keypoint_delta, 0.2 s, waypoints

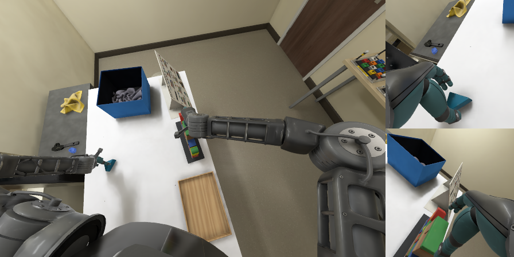R -26 600 266, 1 100 0, -32 0 95, 96, tips 15 -9 124, 24 102 126, 6 102 125, -10 40 65. L -547 815 97, 20 98 -6, 92 -21 -34, 57, tips 15 -11 124, 24 -83 125, 6 -82 125, -10 -40 66. Base. Head 17 69. Camera 903, 0 93 36, 100 0 0

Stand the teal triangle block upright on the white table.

R500500500498500504503500496t501500500i500500500m500501500r500500500 L490513492504499499495501500t500499500i501500500m500499501r500501500 B500500500
